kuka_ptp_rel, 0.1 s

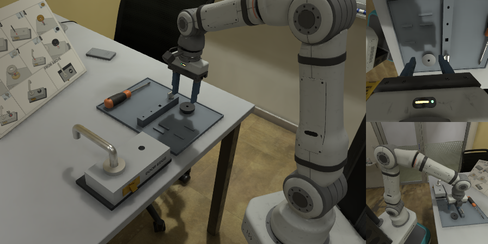R joints 68 11 107 5 63 76, 244 -414 84, 7 5 -100, 55 -84 0, 60. Torso joints 242. Base. Camera 567 418 691, -28 -73 -62, -95 32 5

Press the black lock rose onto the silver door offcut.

PTP_REL {A1 0.22, A2 0.44, A3 0.03, A4 -1.11, A5 -0.57, A6 0.33}
